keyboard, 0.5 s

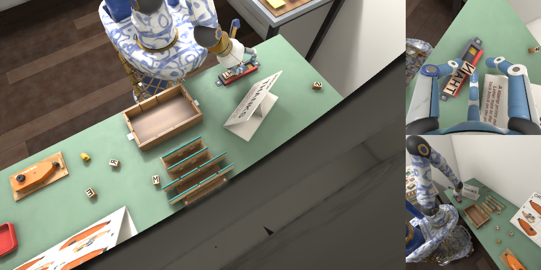R 118 672 569, 48 83 29, 60 -7 -80, 33, tips 0 -30 147, 30 17 147, -7 6 147. Camera 736, -3 91 40, 100 3 0

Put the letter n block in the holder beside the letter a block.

> a1 f11 s2 x15
